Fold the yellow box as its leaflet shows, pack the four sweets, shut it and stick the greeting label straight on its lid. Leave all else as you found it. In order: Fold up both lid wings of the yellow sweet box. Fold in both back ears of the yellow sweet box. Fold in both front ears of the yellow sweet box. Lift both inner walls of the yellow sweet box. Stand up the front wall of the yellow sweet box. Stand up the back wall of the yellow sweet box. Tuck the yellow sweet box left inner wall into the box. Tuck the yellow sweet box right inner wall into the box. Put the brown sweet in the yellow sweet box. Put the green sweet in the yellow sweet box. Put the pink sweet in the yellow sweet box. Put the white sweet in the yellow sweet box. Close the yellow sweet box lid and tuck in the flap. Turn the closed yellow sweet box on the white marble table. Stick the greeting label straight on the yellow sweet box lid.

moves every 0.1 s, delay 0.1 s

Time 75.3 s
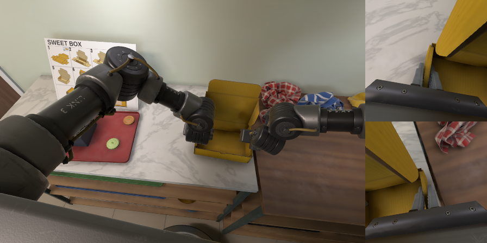C552 R566659349511582557598500480009e614570301 L515664360509581558598503480013e461570338 E511553

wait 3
R500506502500500500500
R501510504500499500500
R501515504
R501520503
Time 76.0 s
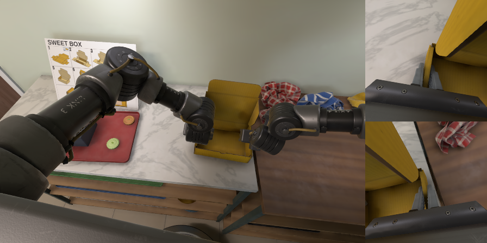C552 R566659350511581557598500481009e614570302 L515664361509581558598503480013e461570338 E511553

R501524503499500500505
R501524502
R501523502500500500500
R501525502
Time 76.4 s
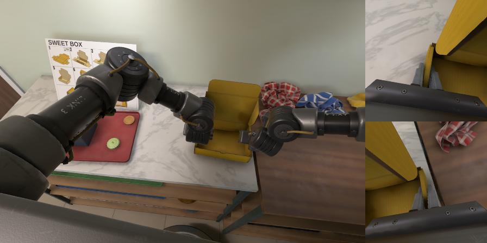C552 R567662351512581557598500481010e614572302 L515664361509581559598503480013e462570339 E511553

R501518502 L501505502
R501514502502500499515
R502509503503500497504
R502502503505500495500
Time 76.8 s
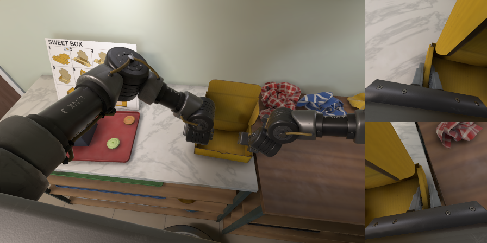C552 R567665350511583555598500481024e614574301 L515664361509581558598503480013e462570338 E511553

R502501504
hold
R501503503
hold
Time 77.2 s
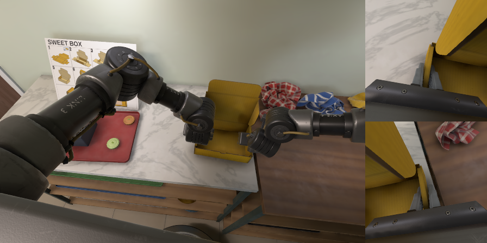C552 R567664350514582556598497481014e612574302 L515664360510581558598503480013e461570338 E511553

hold
hold
hold
R500497499501500499520 L499497499501499500520
R499487495500500500500e499490503 L498487495500498500500
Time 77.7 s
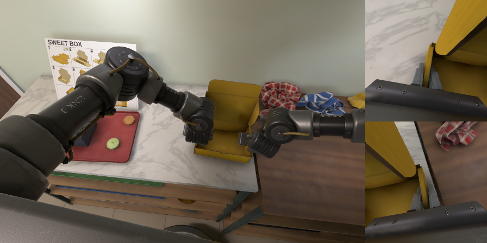C552 R567664350514581557598497481014e612574302 L515664360510581558598503480013e461570338 E511553

R496469485499500502500e502479503 L497470484498498499500
R495457476498501505500e507471502 L495457475495499498500e499462504
R500461477498505509500 L485457477490499499500e490452507
R508473485498509513500 L474465487486497501500e476455510
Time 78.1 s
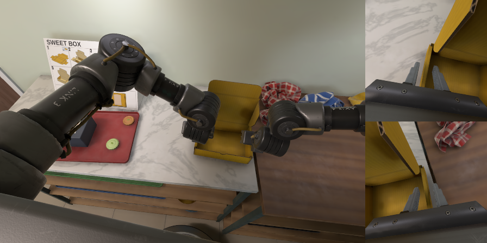C553 R565652343510583555598501481034e613567301 L513652353510583554598500482033e461563338 E511553

R513483493498511515500 L460481502487491502500
R514485496498512516500 L451492512491485501540e464482508
R514486495497512516500 L445500516495481501500e464489505
R514484493497512516500 L445500517498480500500
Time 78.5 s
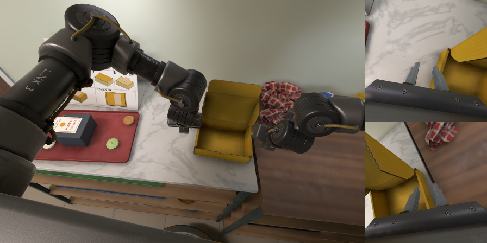C553 R570645340502585552592519466034e624561294 L497645354503590543600499495033e449550341 E511553

R515483493496511516500 L444502516500480501500
R514484493496511516500 L445503516500480500500
R514485494496511517500 L446504518500480500500
R515485494496512516500 L445503519500479500500
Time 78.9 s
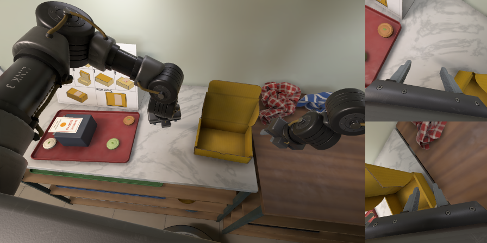C552 R576639337491587548580535451034e635559283 L476646361491591541598499522073e435549343 E511553

R514484494495512516500 L445503518500480501500
R514483493494512516500 L445502517500480501500e468497496
R514483493494511516500 L445502518500480500500
R515484493494511515500 L446501518500480500500
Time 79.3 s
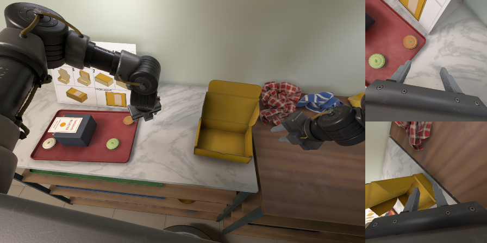C552 R581632335479587545562547437034e644556271 L455646368480591537588500547073e421549342 E511553

R515484494494511515500 L446496518500480500500
R514485494493511515500 L449493516500481500500
R509490495495507510500 L466493511500487500500
L486497504
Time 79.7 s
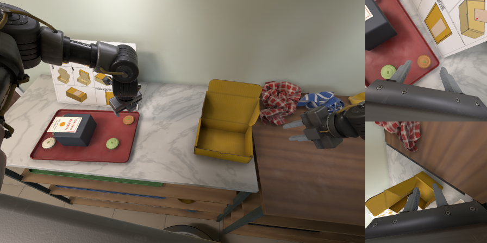C552 R587626332468585541542552425034e649555260 L435645374472591531573500568073e408548339 E511553

hold
R501501501
hold
hold
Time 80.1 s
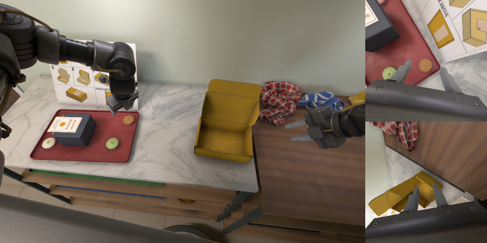C552 R587625332468585541540552424034e650554258 L433644375471591530571500570073e406548339 E511553

hold
hold
hold
L500505501500500500488
L500511502
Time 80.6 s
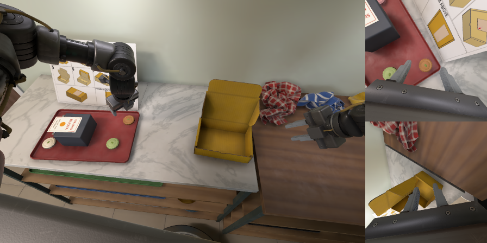C552 R587625332468585541540552424034e650554259 L433644375471591530572500570073e406548339 E511553

L500523502
L501531502e507520502
L500536500e509521502
L500534500
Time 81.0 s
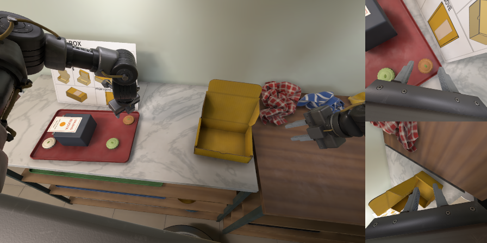C552 R587625332468585541541552424034e650554259 L433652375470591530571500570061e408553339 E511553

L500530500501500500500
L500524500
L500514499
hold
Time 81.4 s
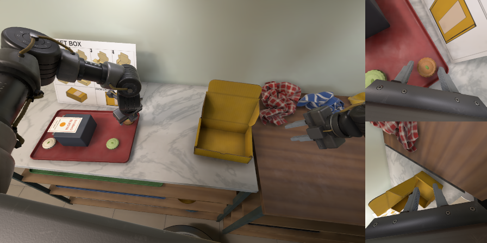C552 R587626332468585541541551424034e650554259 L434664375470591530571500570061e411561340 E511553

hold
L500499500500500500484
hold
hold
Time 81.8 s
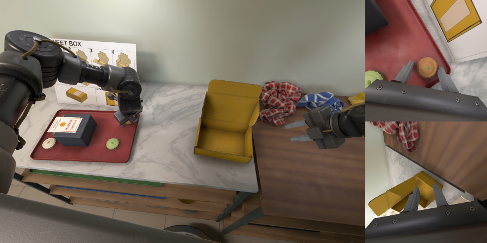C552 R587626332468585541541552424034e650554259 L433665375470591530571500570061e411562340 E511553

hold
L500497500
L500482500500500500493
L500467500500500500504
